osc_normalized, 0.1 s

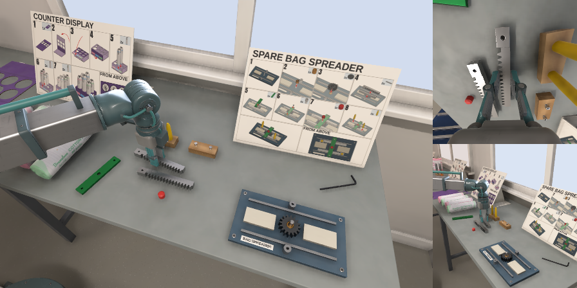R 570 -423 24, 0 0 -100, 99 -13 0, 21. Base. Camera 178 -721 617, 64 18 -75, 29 -96 2

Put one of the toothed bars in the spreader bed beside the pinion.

[-0.002, -0.014, 0.069, 0.000, 0.000, 0.028, 0.79, 0.000, 0.000, 0.000]
